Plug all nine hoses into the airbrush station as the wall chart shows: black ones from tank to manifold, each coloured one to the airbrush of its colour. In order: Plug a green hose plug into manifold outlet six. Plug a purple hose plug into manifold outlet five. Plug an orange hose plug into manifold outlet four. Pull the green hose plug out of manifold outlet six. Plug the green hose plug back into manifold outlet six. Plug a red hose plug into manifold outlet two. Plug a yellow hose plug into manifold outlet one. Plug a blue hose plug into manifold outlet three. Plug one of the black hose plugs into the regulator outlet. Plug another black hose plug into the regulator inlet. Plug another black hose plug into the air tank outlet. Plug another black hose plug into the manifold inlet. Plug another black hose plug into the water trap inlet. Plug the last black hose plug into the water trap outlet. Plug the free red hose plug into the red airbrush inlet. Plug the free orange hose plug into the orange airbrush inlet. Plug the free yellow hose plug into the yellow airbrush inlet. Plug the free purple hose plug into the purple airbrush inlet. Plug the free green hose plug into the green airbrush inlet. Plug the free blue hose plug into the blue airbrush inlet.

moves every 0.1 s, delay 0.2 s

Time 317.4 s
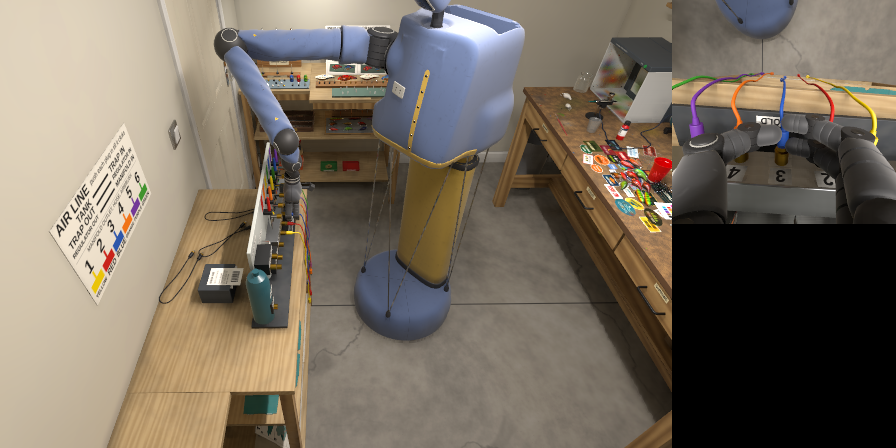C543 R457786572495600501504501400001t500486659i515506661m485513661e406644643

hold
R499499500t500520487
R501499500500500500500t500516489i500489491m500486491
Rt500505495i500501496m500497496
Rt500494499i500513499m500507499
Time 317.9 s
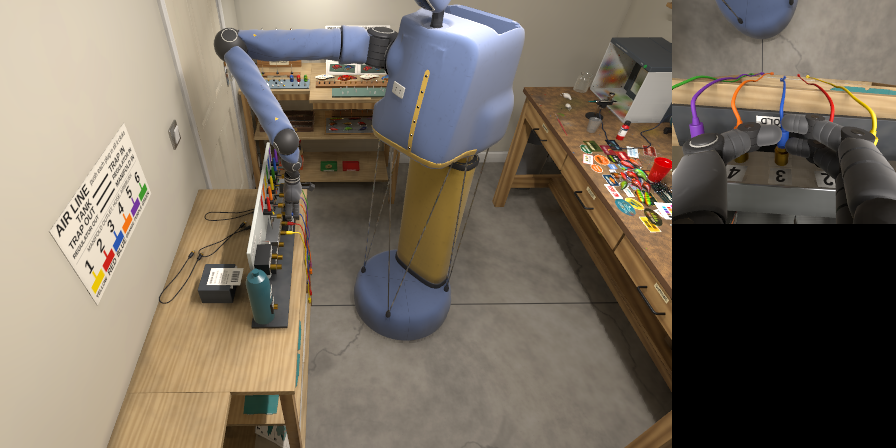C543 R457786572495600501504501400001t500486659i515506661m485513661e406644643

R501499500t500490501i500513499m500509499
Rt500489502i500514500m500510500
Ri500507501
R503497499t500496500m500507501
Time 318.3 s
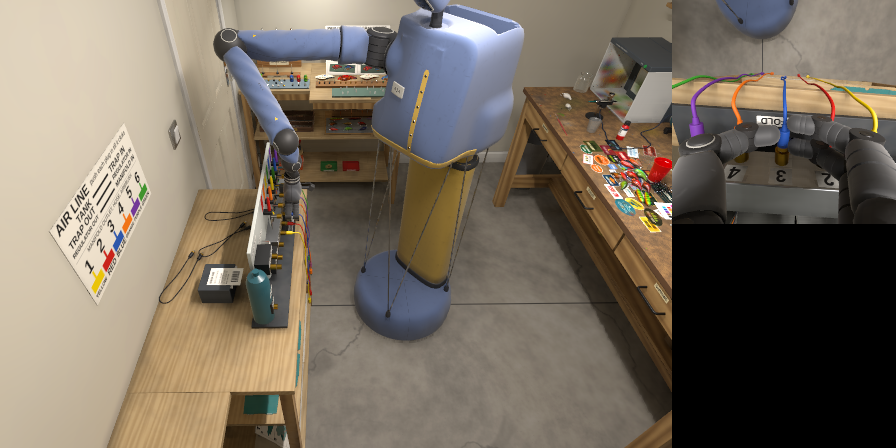C543 R457787572495600501504501400008t500484658i515513659m485516660e406644643

R507490499500499500500m500506502
R512479499500497500500e502486498
R517465500500489500500t500501500m500500501e503474500
R519455502500480500500t500502500m500497500e504468504
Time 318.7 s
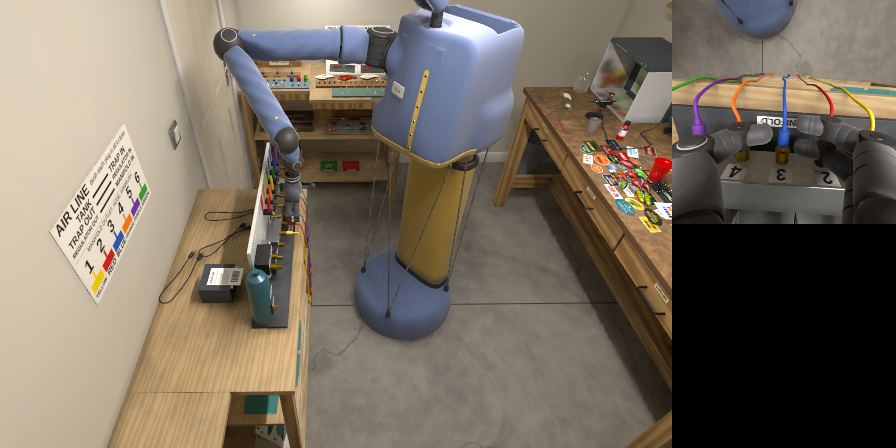C543 R458785572495600501504501400026t500475659i515522660m485524660e406644643

R518450502500473500500e505465507
R516449501500469500500e506463509
R515450502501467500500
R514450502501466500500
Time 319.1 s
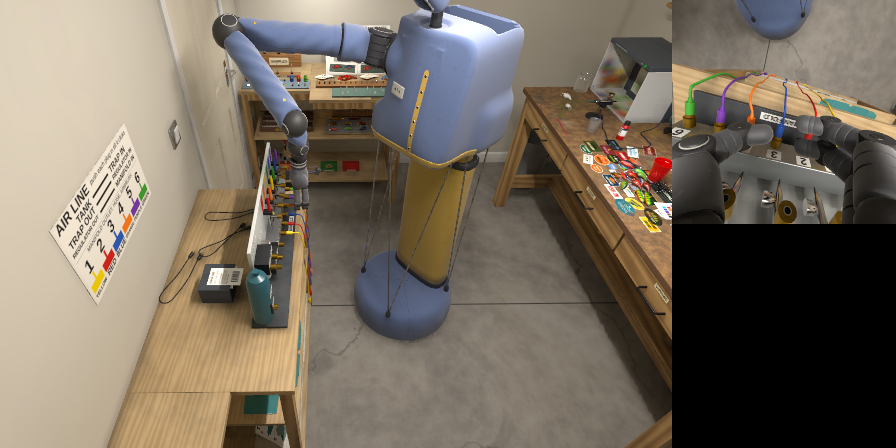C543 R463771573495600499524501403025t500476659i515522660m485524660e407630644

R514449501500467500500
R514449501500467500500e509465519
R511449501501467500500e509465521
R506450501501467499500e510468527
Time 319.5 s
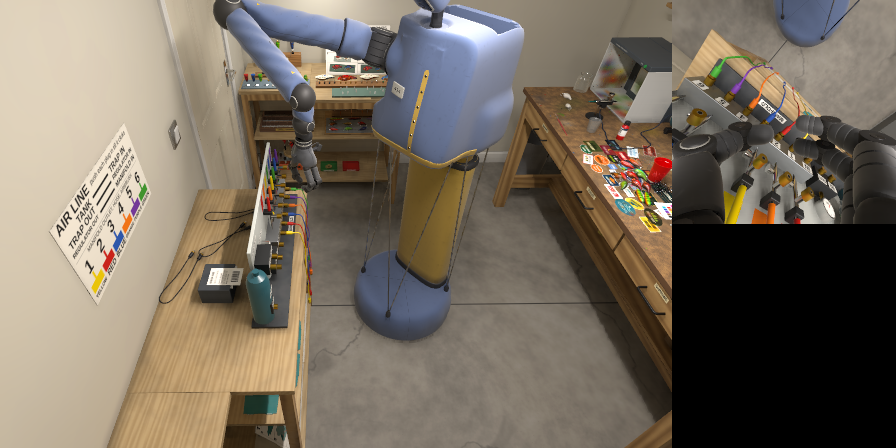C543 R470747574495600496571501429023t500476659i515522660m485522660e410615649

R494452502500467499500e508475538
R480457502500467499500e506483544
R467469502500468500500e503494544
R458481501500468500500e501503540
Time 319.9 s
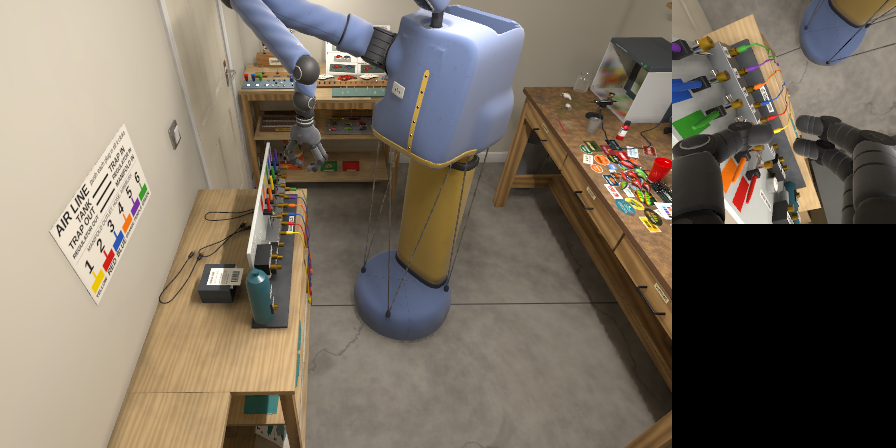C543 R471727575497600494596501470023t500476659i515522660m485522660e414601659

R453491501500468500500e499509534
R451496500500467500500e498510528
R451499500500467500500e499509521
R451499501500467501500e499507517
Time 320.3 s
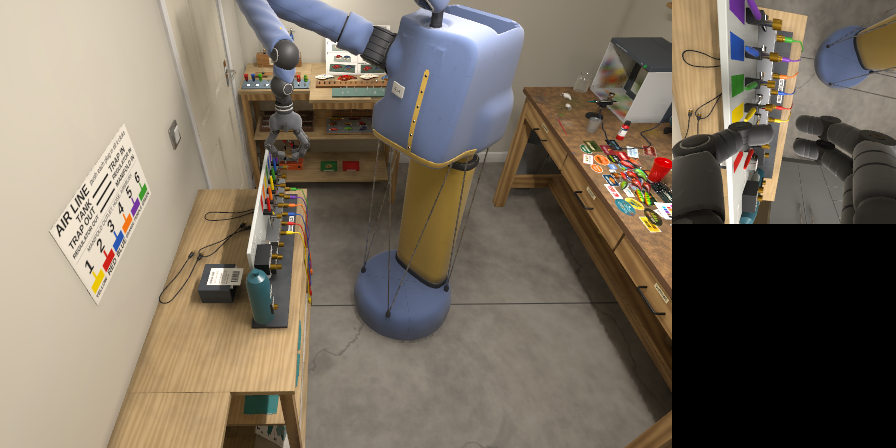C543 R454718575501600493598500517023t500476659i515522660m485522660e415600676

R451499501500467501500e499505512
R451499501499467501500e500503507
R450501501499467501500
R450502501499467501500
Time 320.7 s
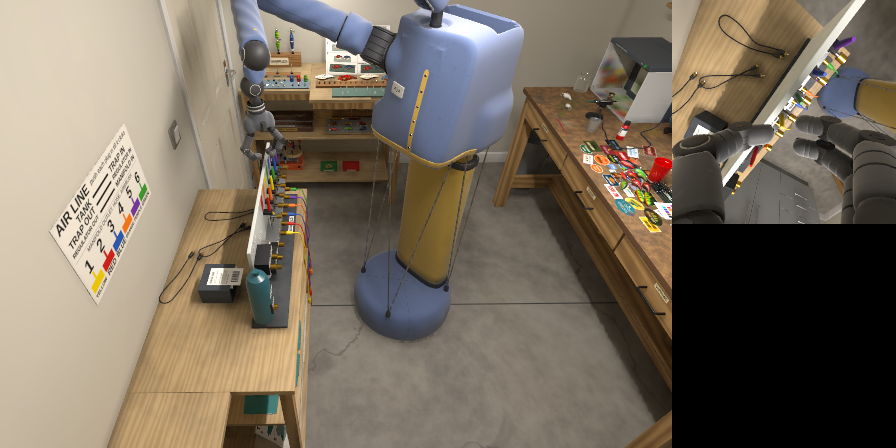C543 R433718575505600494579500561023t500476659i515522660m485522660e414602682

R454511501500467501500
R458520501500467501500e496505485
R468532501500467501500
R479540502500467501500e489526486
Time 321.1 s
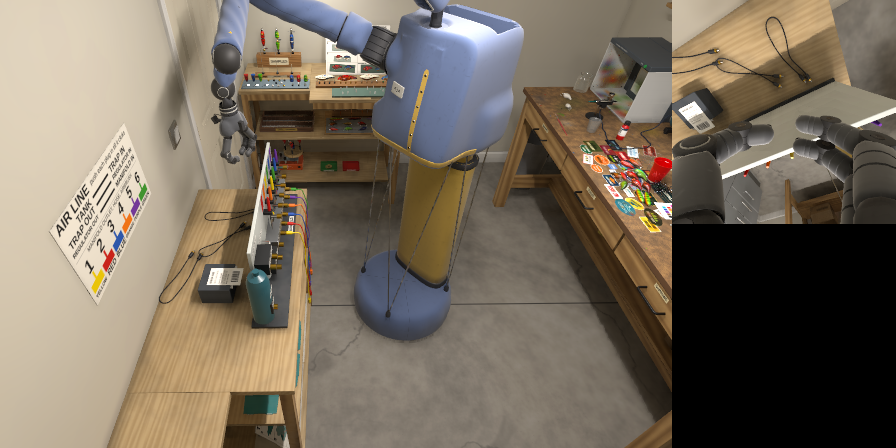C543 R412720575508600496541500591023t500476659i515522660m485522660e414604682

R491547502500467501500e487533487
R499549502499467501500e488534489
R504550502499467501500e489534488
R507550502499467501500e489539489
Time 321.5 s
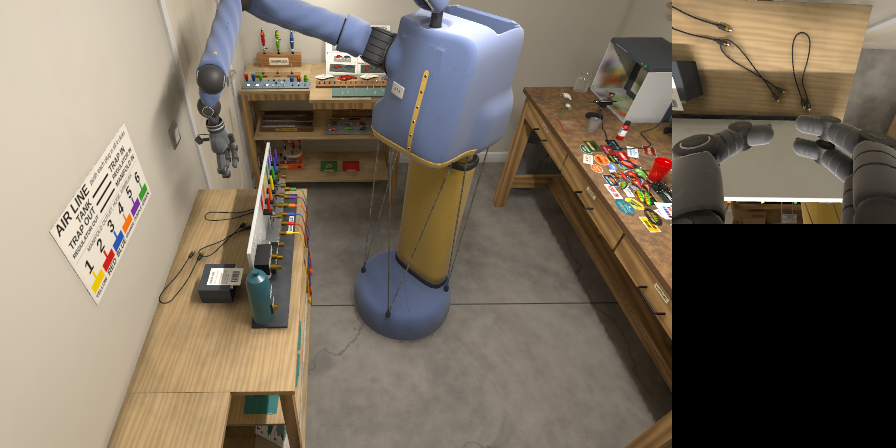C543 R401736575509600501494500600023t500476659i515522660m485522660e410611675

R507550501500467501500e489542490
R506550501500467500500e492533484
R506549501500468500500e494530484
R506546501499469501500e494536490
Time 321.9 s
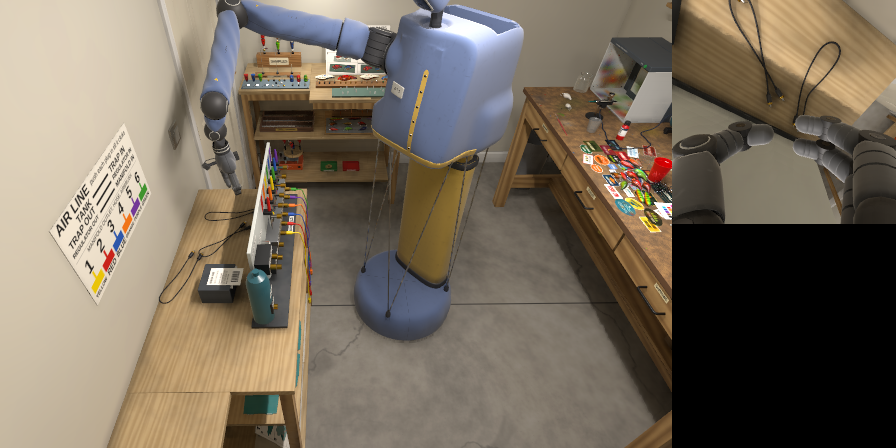C543 R402755576508600504453500588023t500476659i515522660m485522660e406626670

R505542502499473501500e495533492
R504536502499479500500e497522490
R504528500500486500500e498515490
R503521500500492501500e499513492
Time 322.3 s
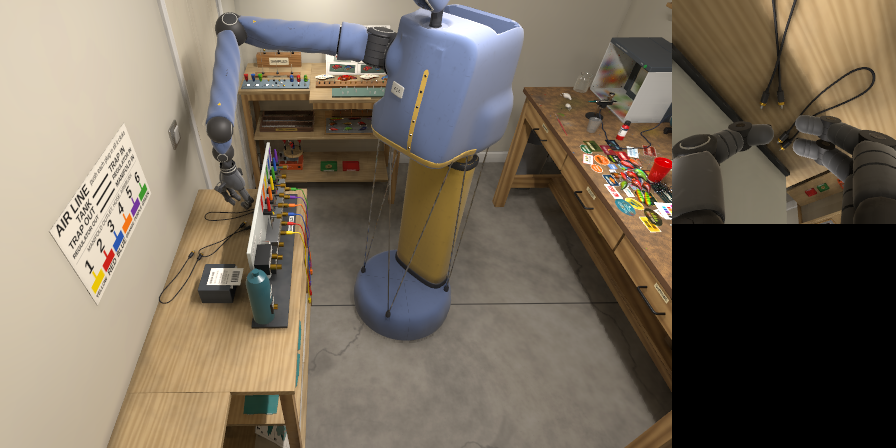C543 R403778576505600508416500555023t500476659i515522660m485522660e404639664

R502511500e500507495
Re500503499
hold
hold
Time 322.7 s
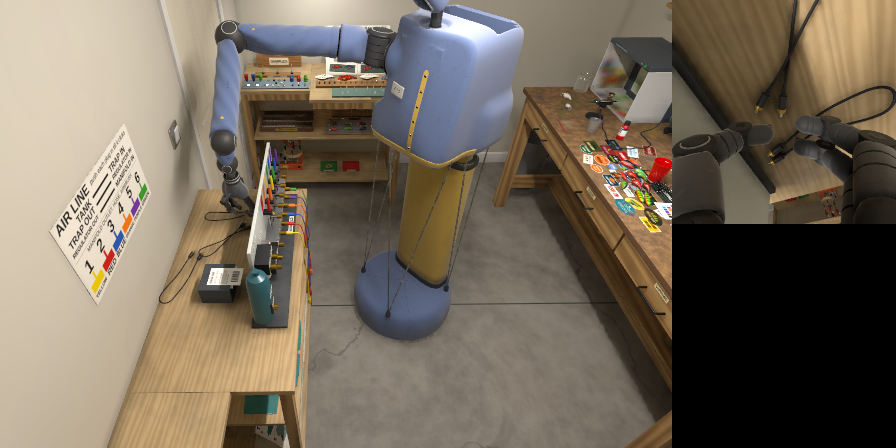C543 R404789577504600508409500542023t500476659i515522660m485522660e404643660

R503507501500501500500t500502500i500498500m500498500
R505515501500502500500t500502498i500497499m500498499
R506521502500502500500t500501500i500498500m500499500
R505521502499503500500t500503499i500497499m500497499
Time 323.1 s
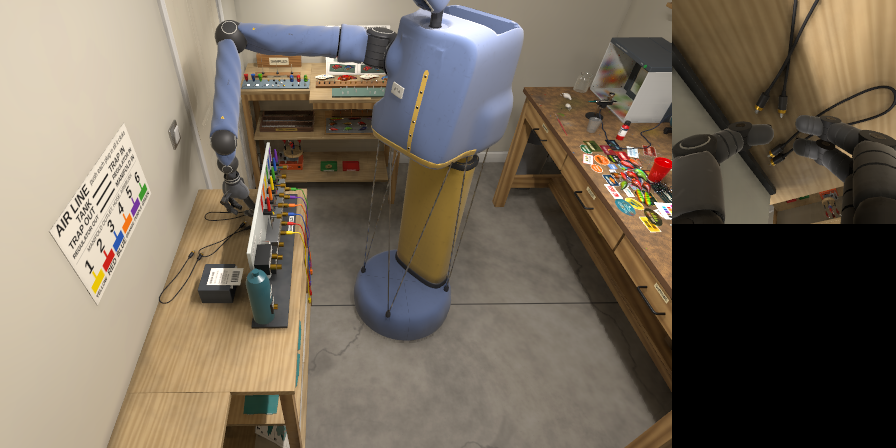C543 R404789577504600508410500543023t500477659i515522660m485522660e404643660

R502521499t500500501i500501500m500500501
R500519496i500501500
R495511489m500501500
R492504483t500499500
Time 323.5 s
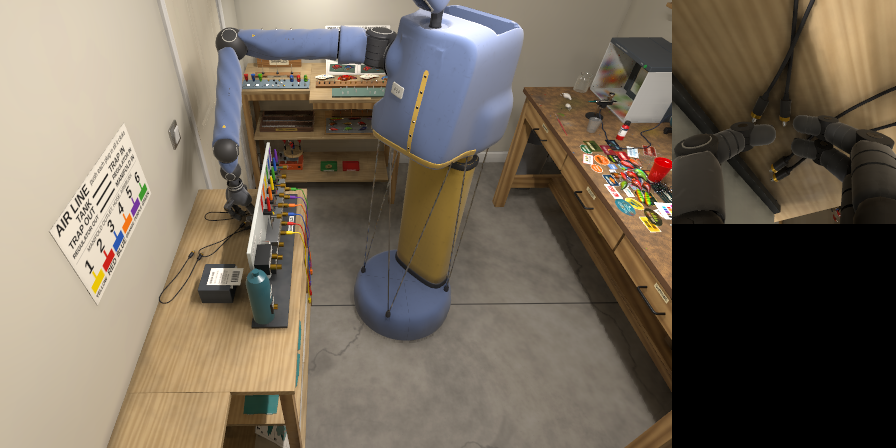C543 R405799577505600507411501546018t500479658i515519660m485520660e403650659

R491499480500501501500
R492498482
R493498485
R495498490
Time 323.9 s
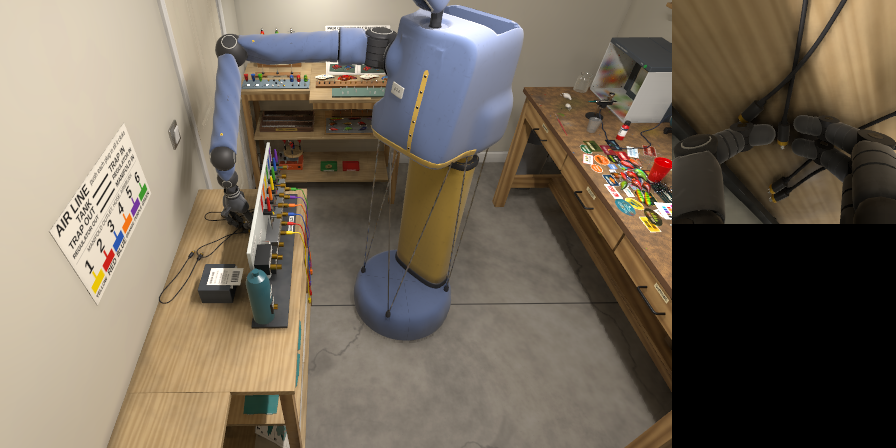C543 R402802571505600507411501546020t500478659i515520660m485520660e404653653

R499498495
hold
hold
R501498500
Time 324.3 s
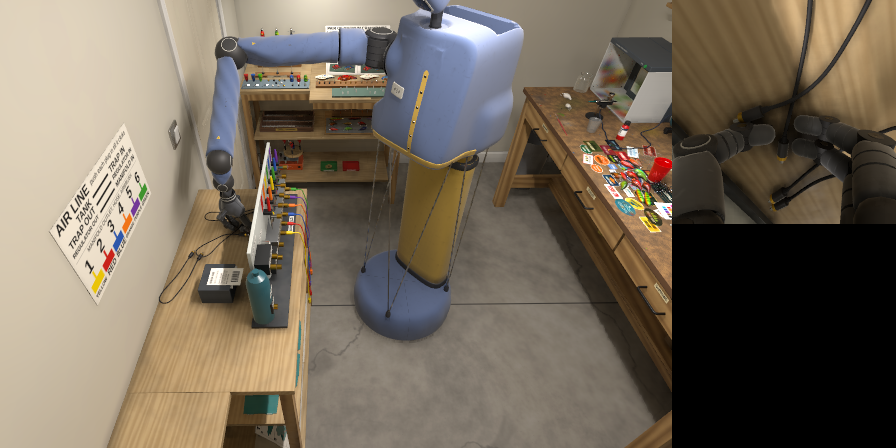C543 R400802567504600507412500547020t500478659i515521660m485520660e404653649

hold
hold
hold
hold
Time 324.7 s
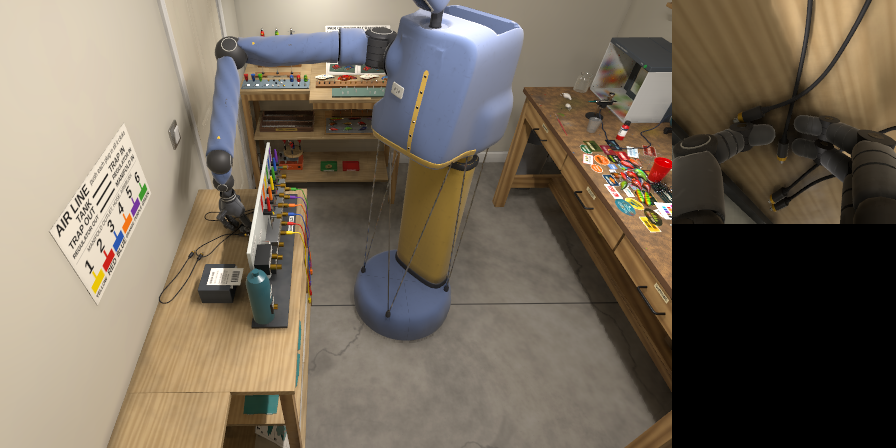C543 R400802567504600507412500547020t500478659i515521660m485520660e404653648

hold
hold
hold
hold
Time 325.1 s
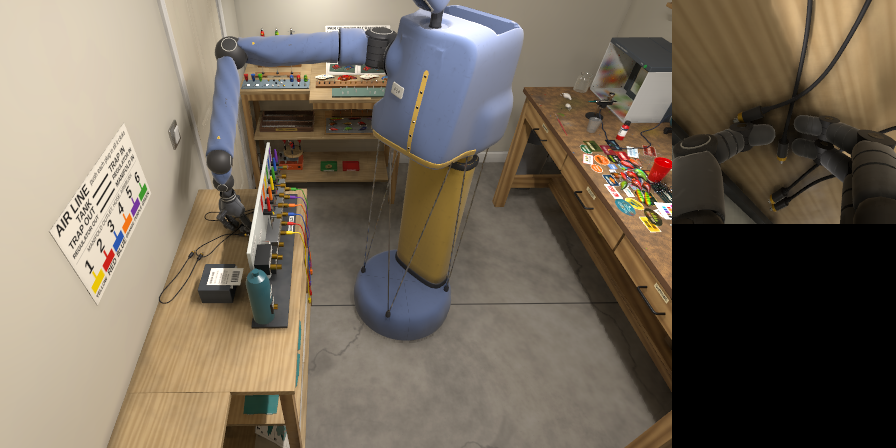C543 R400802567504600507412500547020t500478659i515521660m485520660e404653649

hold
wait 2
R504495504500501500500
R506492509500503500500
R506498509500504500500
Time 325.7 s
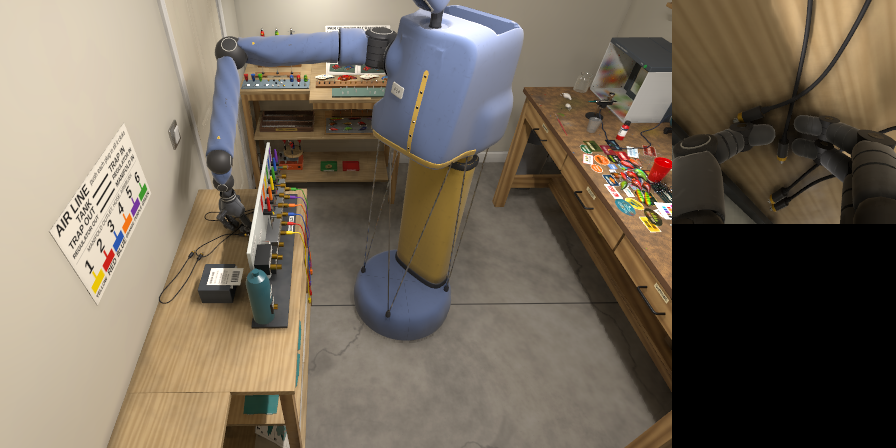C543 R400802567504600507412500547020t500478659i515521660m485520660e404653649

R505506507500503500500
R503507503
hold
hold
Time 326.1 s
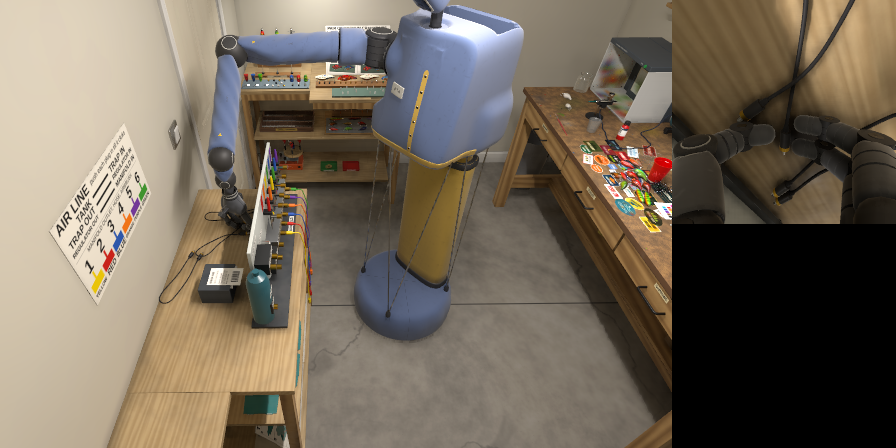C543 R402802570505600507414500550020t500478659i515521660m485520660e404653652

hold
Rt500504500i500497501m500496500
Rt500505500
Ri500496501m500495500
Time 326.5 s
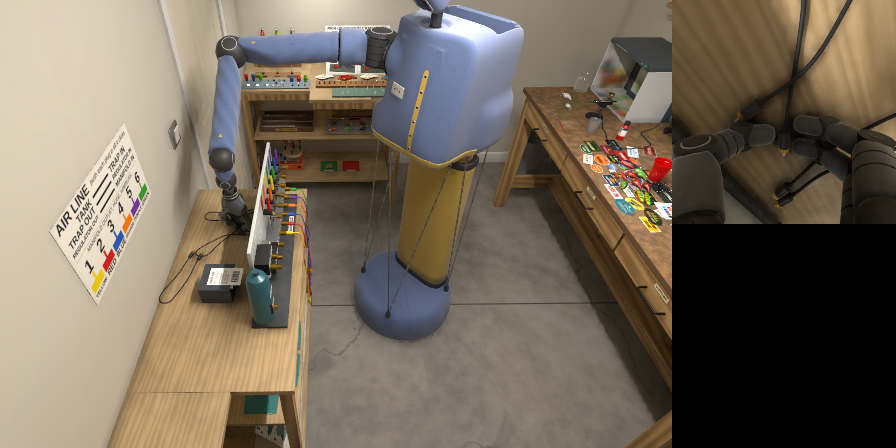C543 R402803570504600507414500551020t500478658i515520659m485520660e404654652

R502499500t500504500i500496501m500495500
Rt500503500m500495500
Rt500503500i500496501m500495500
Rt500498500i500496501m500501500
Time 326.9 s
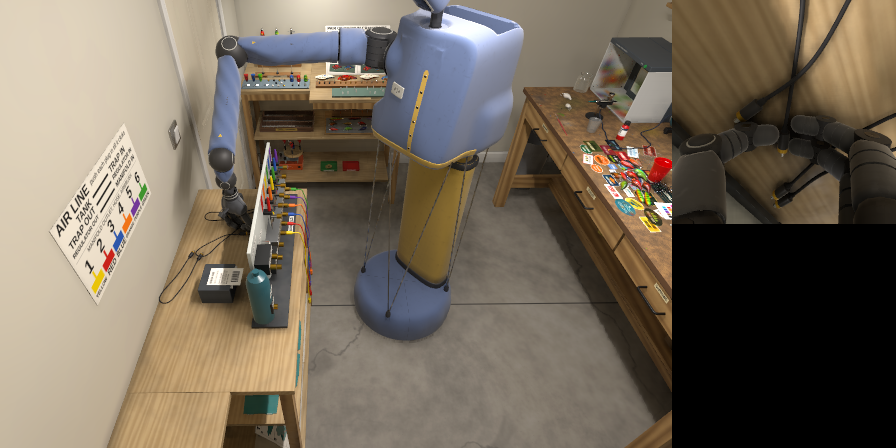C543 R401803570504600507414500551011t500483659i515516659m485516660e404654652

Ri500496501m500501500
Ri500495501
hold
Ri500495501
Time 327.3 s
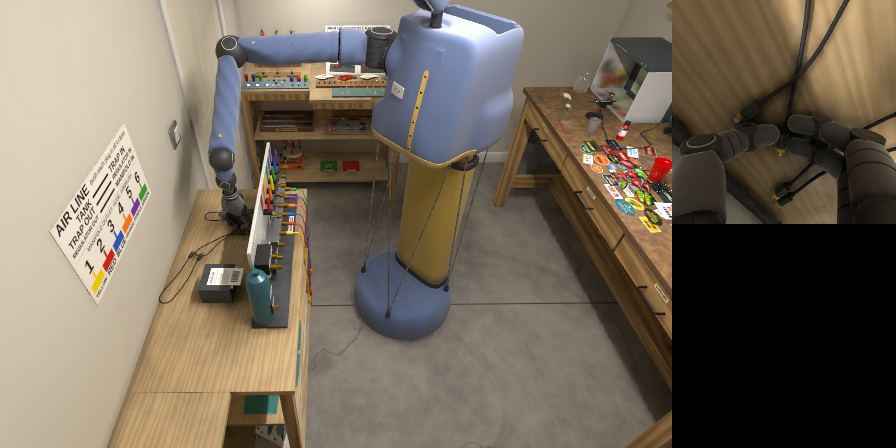C543 R402802570504600507414500551009t500482659i515513660m485515660e404654652

Ri500495500
Ri500495500
Ri500495500
Ri500495500
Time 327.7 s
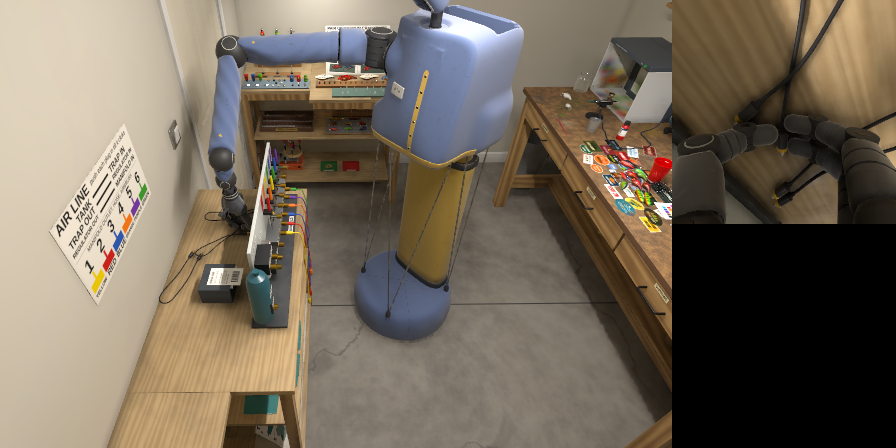C543 R401802570504600507414500551008t500481659i515509660m485515660e404654652

Rt500508496i500495497m500494497
Rt500515492i500491494m500489494
Rt500520488i500486491m500484492
hold
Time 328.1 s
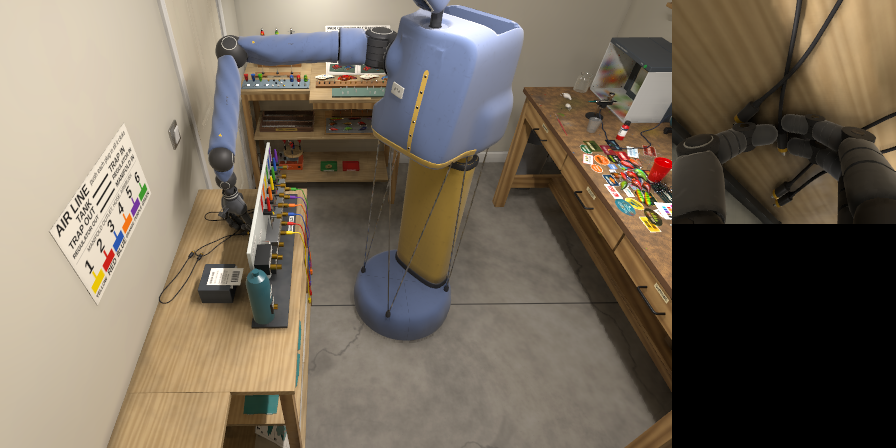C543 R401802570504600507414500551007t500481659i515506660m485515660e404654652

Rt500517490
Rt500517490
R501497500i500485491
R501494500t500518489m500485492
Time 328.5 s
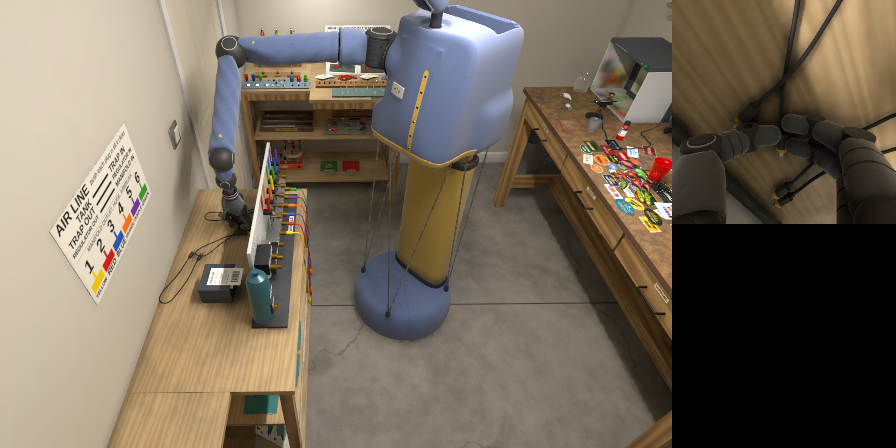C543 R402802570504600507414500551002t500485658i515506660m485513660e404654652

R501490500t500516490i500485491m500486492
R502487500t500513492i500488493m500489494
R502484500t500513493
R501483500i500488493
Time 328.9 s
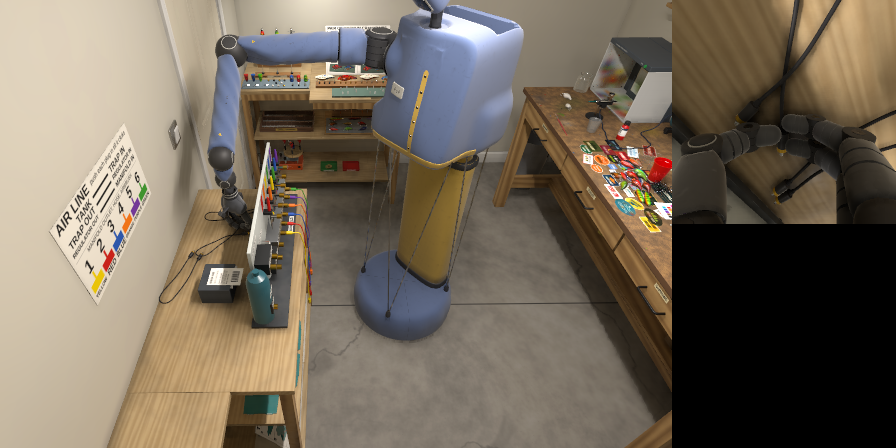C543 R401801570505600507414500551002t500485658i515507660m485513660e404653653

R501489500e500493499
Re500497497
hold
hold
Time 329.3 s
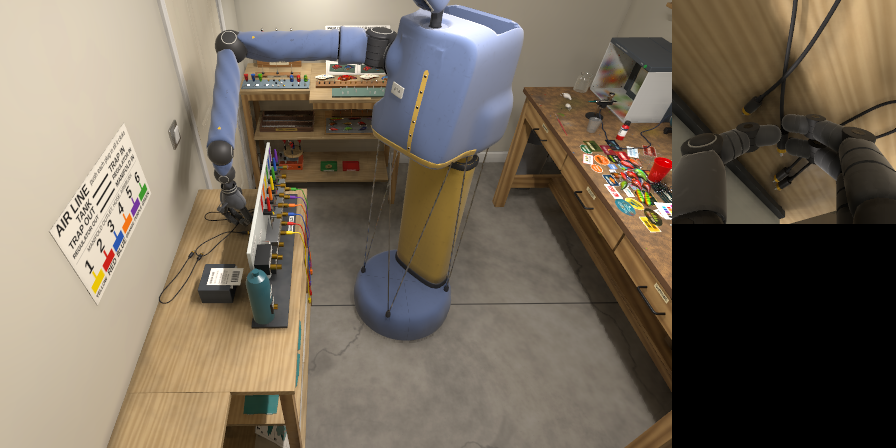C543 R402795570504600507414500551002t500485658i515507661m485513660e404649654

hold
hold
hold
hold
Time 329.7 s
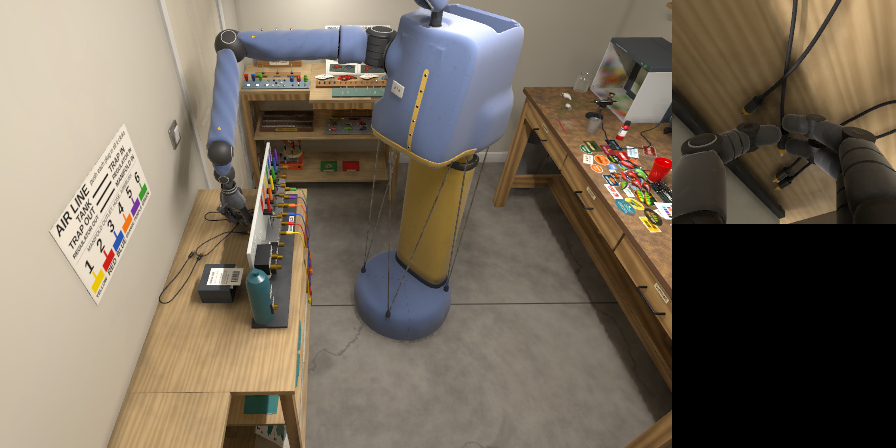C543 R401796570505600507414500551002t500485658i515507661m485513660e404649654

hold
hold
hold
hold
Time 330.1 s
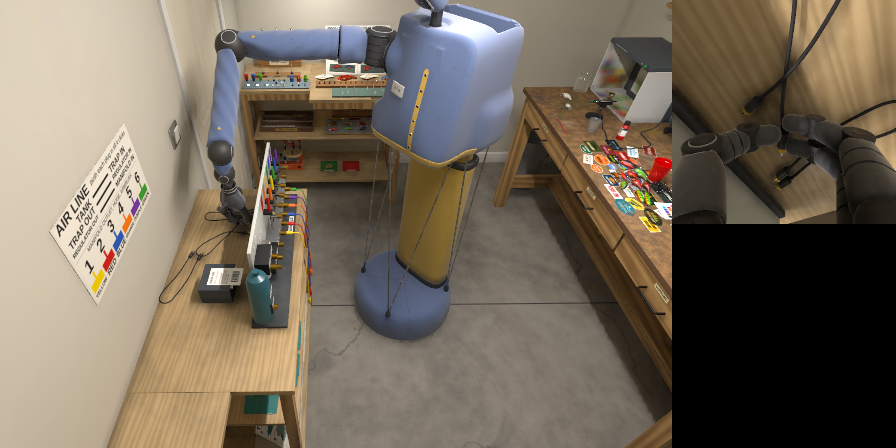C543 R401795570505600507414500551002t500485658i515507661m485513660e404649654

hold
hold
hold
hold
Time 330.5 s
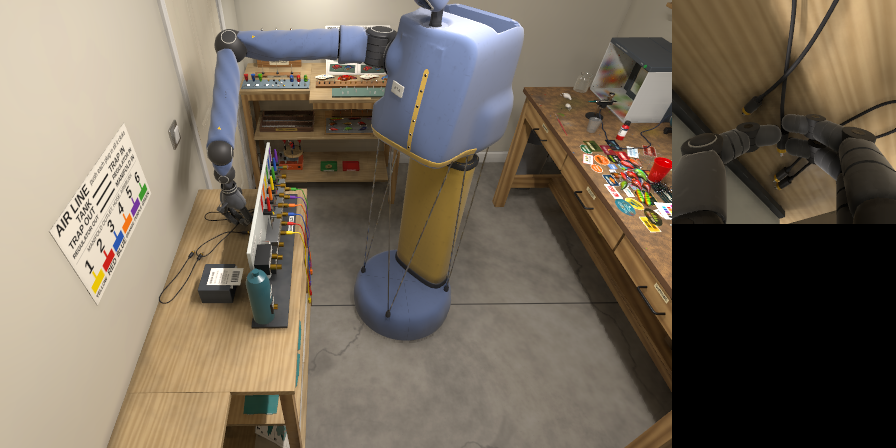C543 R401795570505600507414500551002t500485658i515507661m485513660e404649654

hold
hold
hold
hold
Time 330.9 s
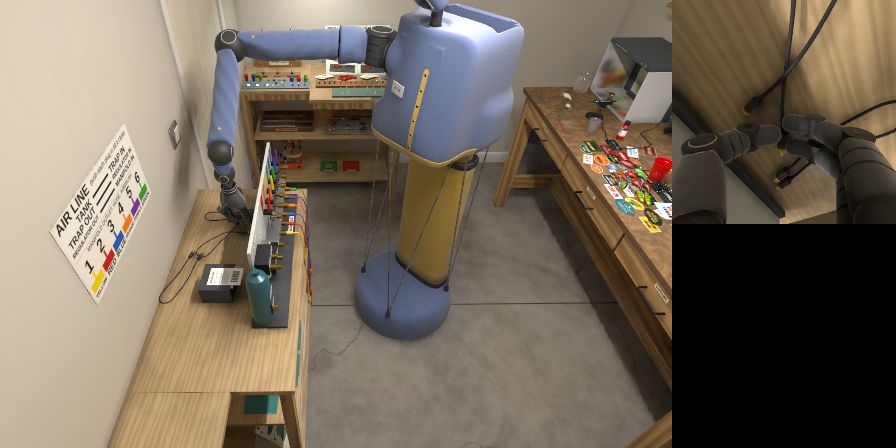C543 R401795570505600507414500551002t500485658i515507661m485513660e404649654

hold
hold
hold
R502485499
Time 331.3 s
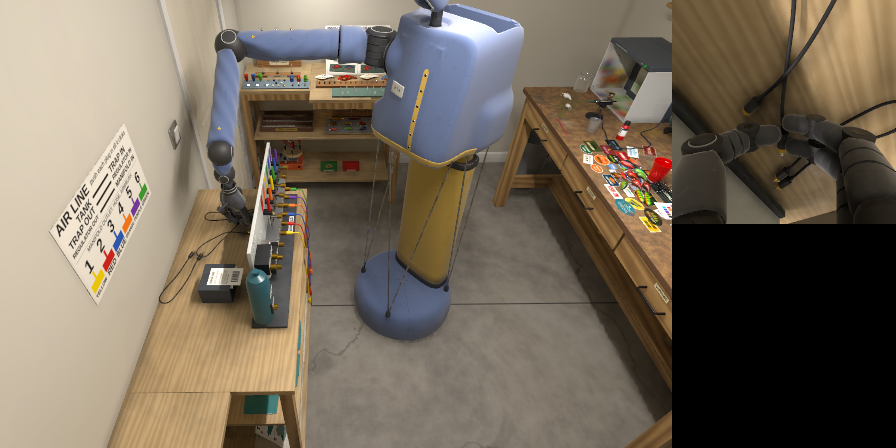C543 R401795570505600507414500551002t500485658i515507661m485513660e404649654

R502471499500502500500
R504460497500511500500t500514492m500488494
R508458495501523500500t500513492m500489494
R510454490501534500500t500515491i500486492m500487493
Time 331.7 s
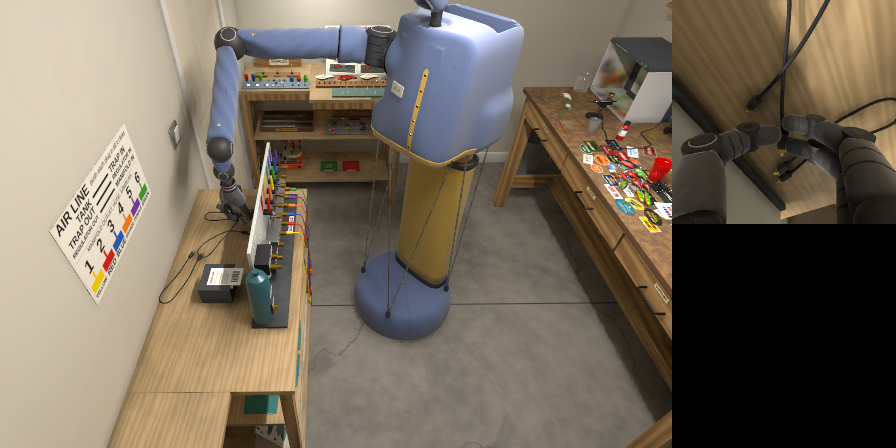C543 R402790570505600507414500551002t500485658i515507661m485513660e404645655

R512451486501543500500t500516490i500485491m500486493
R511450485501546500500t500518489i500484490m500484492e501489509
R510450483501547500500t500518488m500484491e502486504
R509449481501547500500i500484490
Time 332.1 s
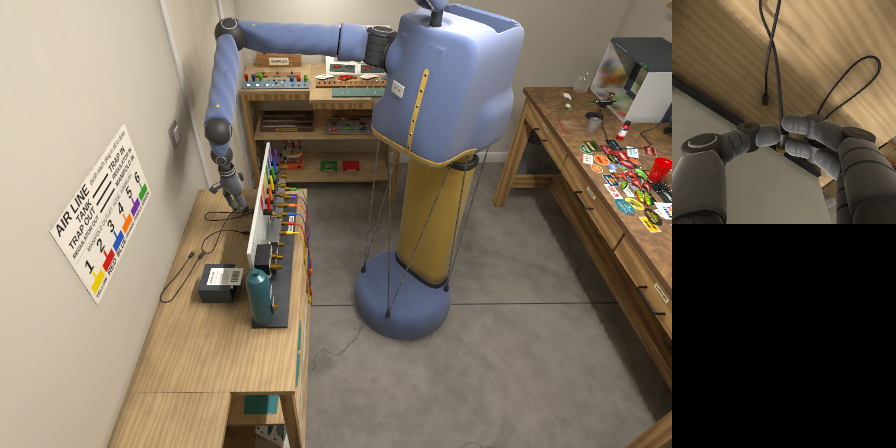C543 R405771567507600504446500584002t500485658i515507661m485513660e404640661

R507450481501547500500t500519488
R504450482500547500500
R501451484500547500500e502488501
R498450485501547500500e503484498
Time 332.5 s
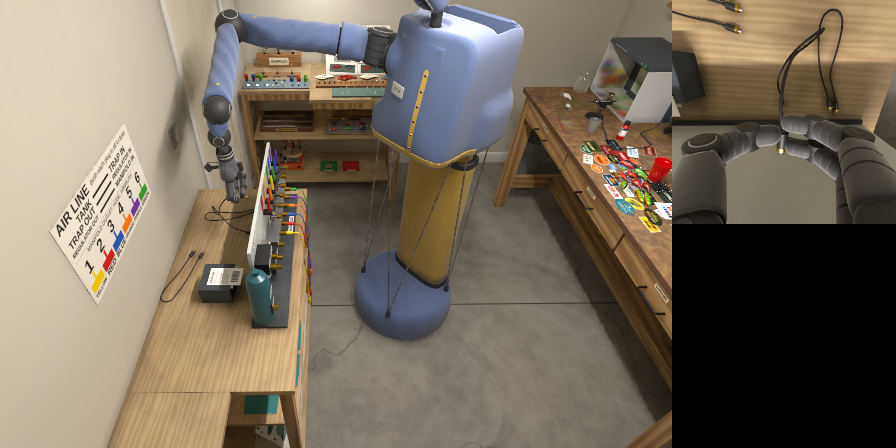C543 R409750559508600499512500599001t500485659i515506661m485512660e405634663

R496449485500548500500
R495450488500547499500
R492449491499547499500
R491449494498547499500e503485507
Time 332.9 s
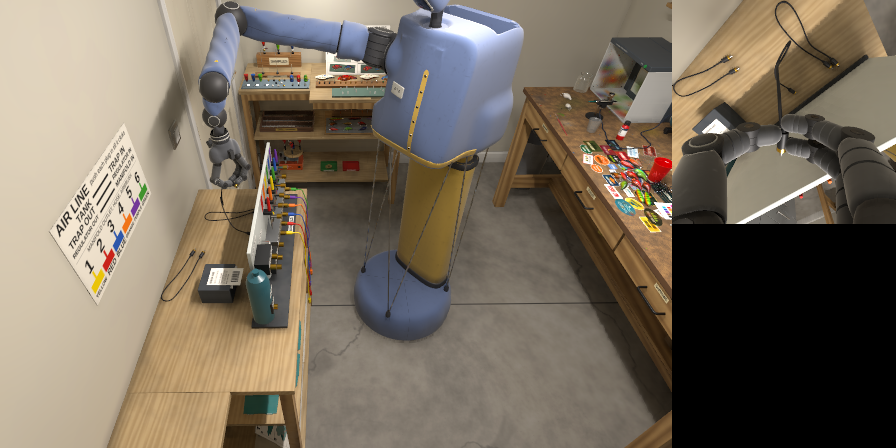C543 R408730553506600494573500569001t500485659i515506660m485512661e406628664

R490450497497546500500e504482509
R491456499497539501500e508471508
R494464500498532501500e512461506
R497474500498522500500e512463503
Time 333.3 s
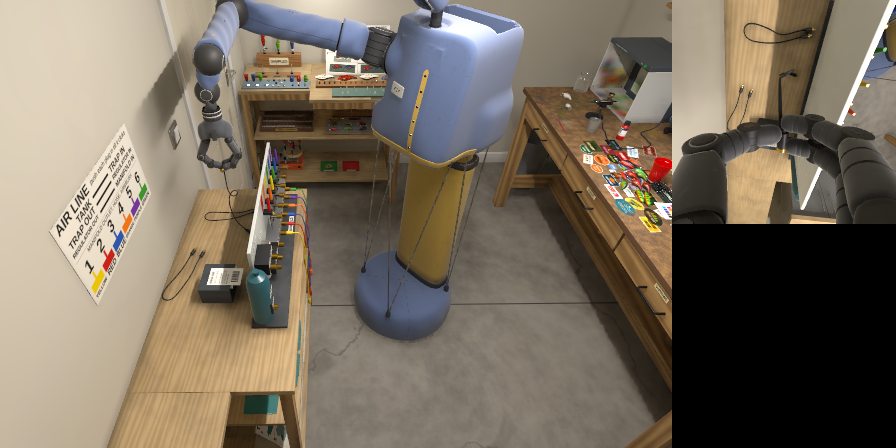C543 R403709550501599488600500507001t500485659i515506660m485512661e407621667

R498482500499515500500e510471503
R498488501499510501500e509477502
R498488501499509501500e509479501
R499488502499509501500t500518489i500485491m500485492e509479500
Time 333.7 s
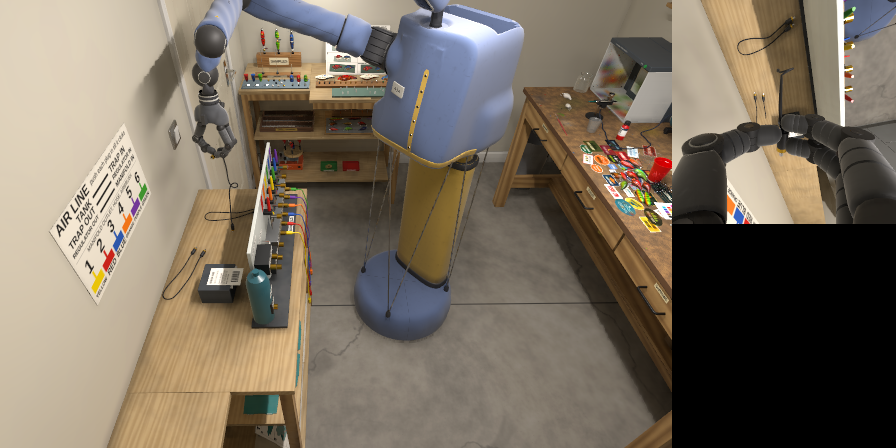C543 R401698550496599486596499472001t500485659i515506660m485512661e412606669

R500488501500510500500t500514491i500487493m500488493e509480500
R500488501500509501500i500488493e506487500
R499488501499509501500t500515491i500487492m500487493e502495501
R499488502499510501500e501498501
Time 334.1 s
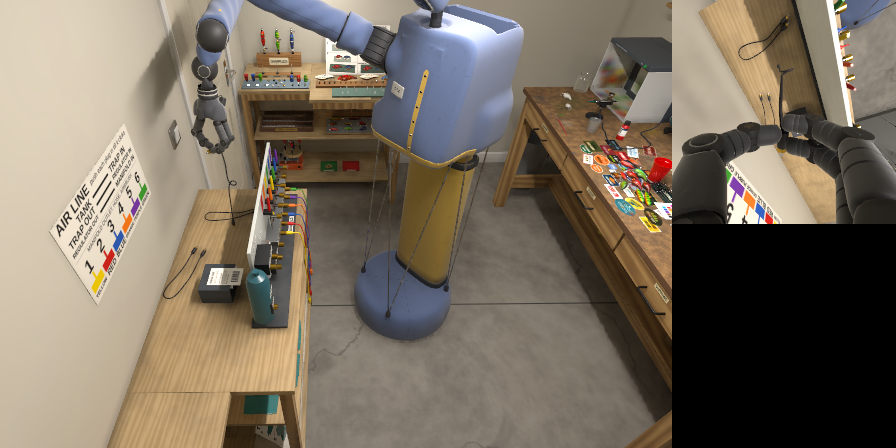C543 R400694550494599485591500459001t500485659i515506661m485512661e416596670

R499488502500510500500t500514491i500487492e502496500
R500488501500510500500t500515491e505490499
R500486501499511501500e508484499
R499479503499517502500e508484500
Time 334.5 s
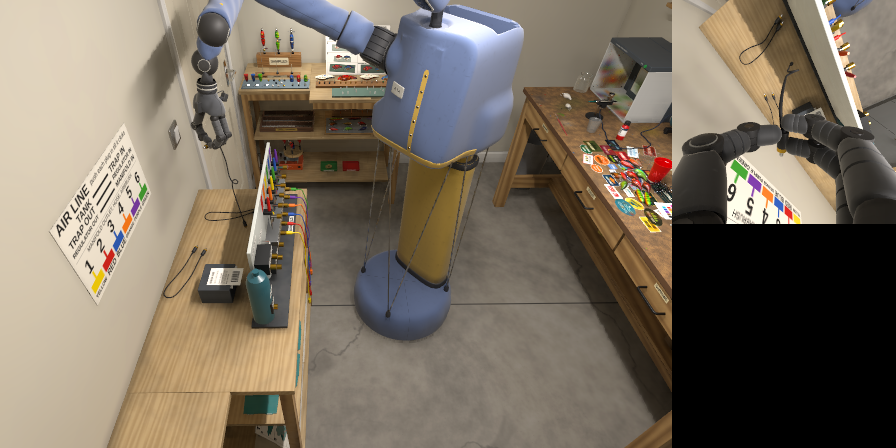C543 R398689551491598485584500446001t500485659i515506661m485513661e418593671

R498471505499525502500t500516490i500486491m500486492e508486499
R497461507499534503500t500517489i500485490e509484496
R497455509499541504500t500518488i500484489m500484491e512480491
R498452509499542504500t500519487i500483489m500483490e516473486
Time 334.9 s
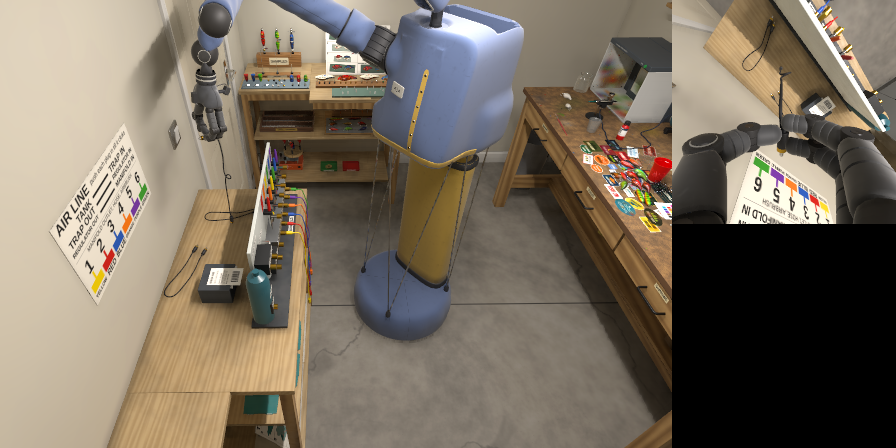C543 R397681552486598486568500427001t500486659i515506661m485513661e422586671

R500455509500539504500e528458481
R501452506501528504500e536450482
R503447503501514505500e533459488
R503438501501505506500e528468493
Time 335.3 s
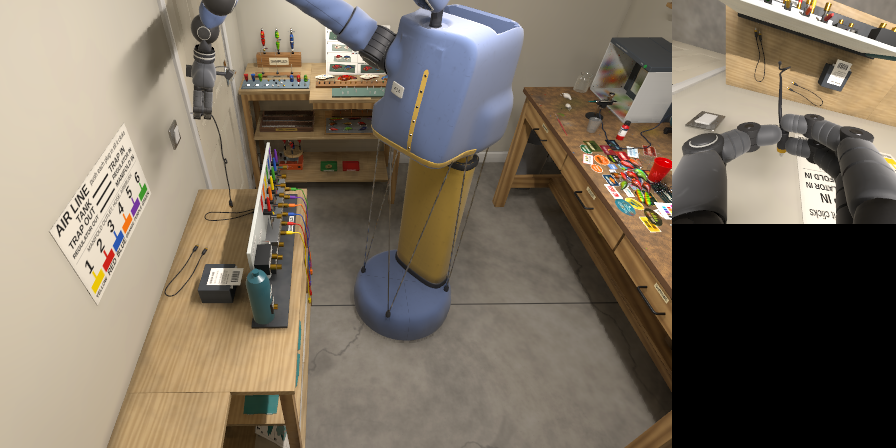C543 R395663557476597495517499401001t500486659i515505661m485513661e430573667

R502428501501502506500e533465493
R502422500500501506500e542459491
R503422499500500507500t500518488i500485490m500484491e548458489
R504430499501500507500t500515491i500487492m500486493e550460487
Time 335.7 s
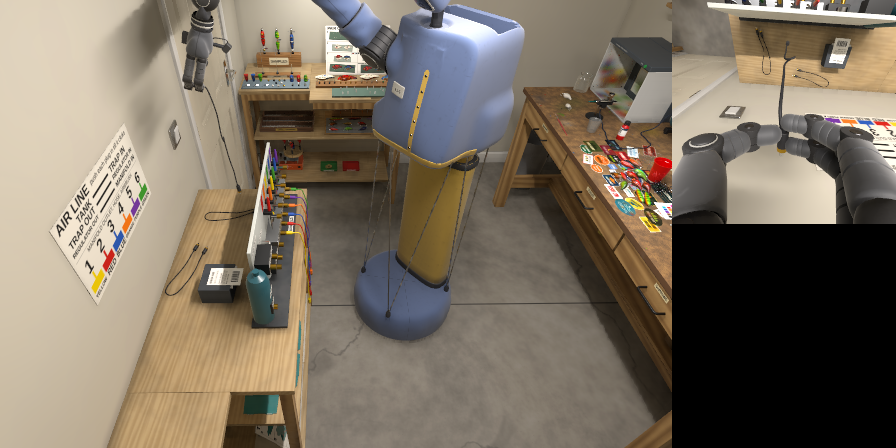C543 R395638558469595499503500400001t500486659i515505661m485513661e444556664

R504439499501500506500t500514491i500488492m500487493e546466486
R503454499501500504500e535477488
R501468500500500503500e528484490
R499481500500500502500e519489493
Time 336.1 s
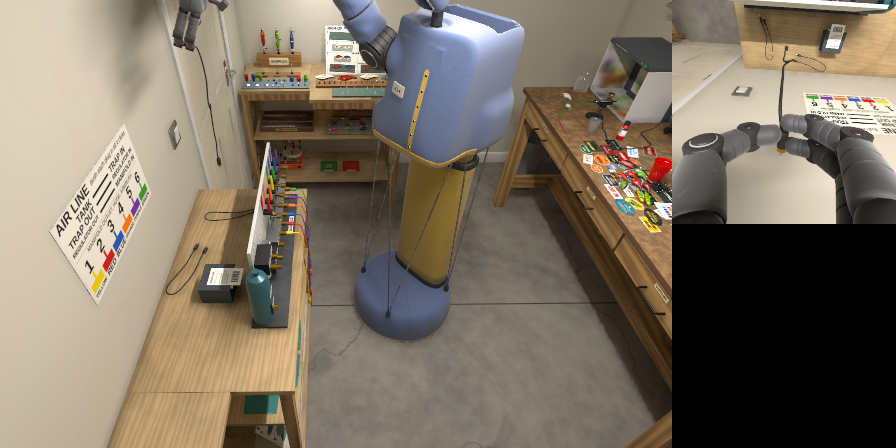C543 R396609557461592499503500400001t500485659i515505661m485512661e466539661

R501490500e509495496
hold
R503499500
hold
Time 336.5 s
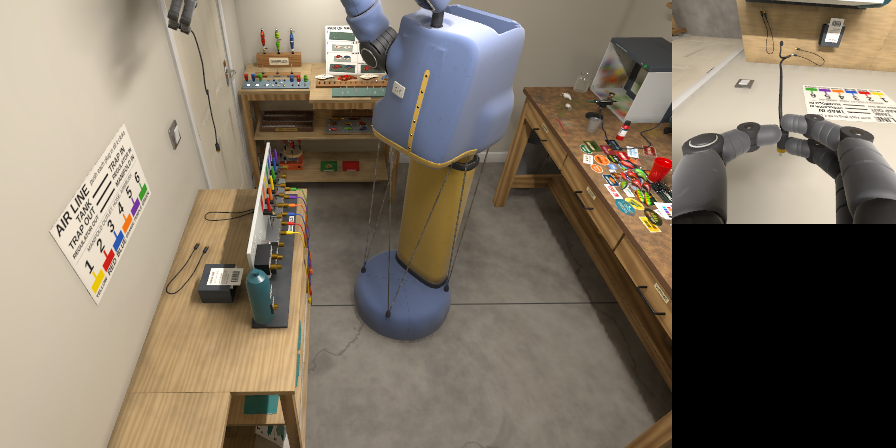C543 R395599557458591499503500400001t500485659i515506661m485512661e475533658

hold
hold
R504498500
hold
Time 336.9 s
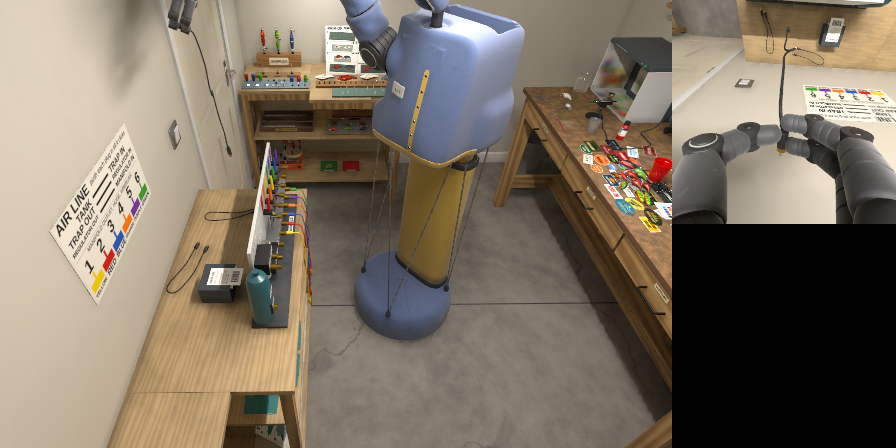C543 R395600557458591499503500400001t500485659i515505661m485512661e475533659

hold
hold
hold
hold
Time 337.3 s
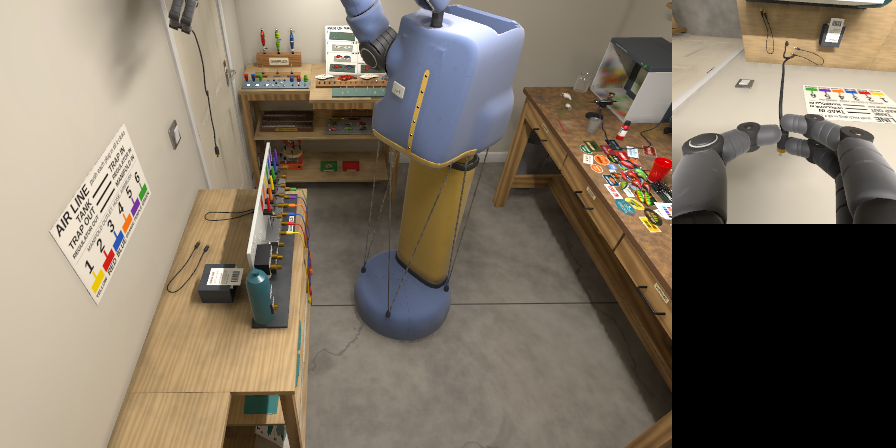C543 R396600558458591499503500400001t500485659i515506661m485512661e475533659

hold
hold
hold
hold
